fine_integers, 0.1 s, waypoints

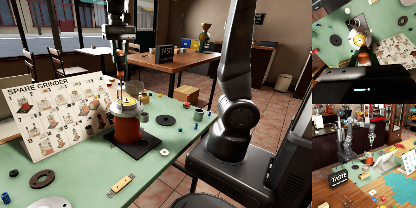R 476 180 380, 0 0 -100, 29 96 0, 31. Base. Camera -53 606 515, 56 -71 -43, -77 -64 5
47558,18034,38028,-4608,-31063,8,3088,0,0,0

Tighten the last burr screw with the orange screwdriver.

47574,17978,37672,3278,-31222,30,2162,60,31,5
